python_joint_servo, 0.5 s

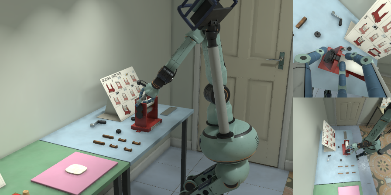R joints -33 -7 138 102 -39 14, 381 91 182, 63 -24 -74, -19 -97 15, 40, tips 0 -51 148, 15 9 146, -14 9 147. Torso joints 191. Base. Camera -283 1997 835, 30 -91 -30, -95 -31 -1
arm.servo_j([-0.581, -0.121, 2.411, 1.775, -0.683, 0.239])
arm.gripper.move(0.040)
arm.move_thumb(0.000, -0.051, 0.148)
arm.move_index(0.015, 0.009, 0.146)
arm.move_middle(-0.014, 0.009, 0.147)
torso.move(0.191)
base.move(0.000, 0.000, 0.000)

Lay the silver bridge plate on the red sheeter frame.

arm.servo_j([-0.590, -0.157, 2.418, 1.813, -0.696, 0.197])
arm.gripper.move(0.046)
arm.move_thumb(0.000, -0.058, 0.147)
